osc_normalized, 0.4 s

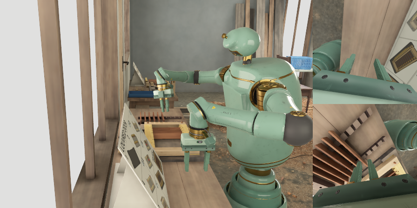R 445 -333 84, -12 20 -97, -89 42 20, 18. L 399 362 84, 0 0 -100, 100 1 0, 56. Base. Camera 598 1220 553, -6 -96 -27, -100 6 2

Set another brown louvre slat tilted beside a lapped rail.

[0.058, -0.311, -0.039, -0.205, -0.213, 0.577, 0.67, 0.000, 0.000, 0.000, 0.000, 0.000, 0.000, -0.02, 0.000, 0.000, 0.000]
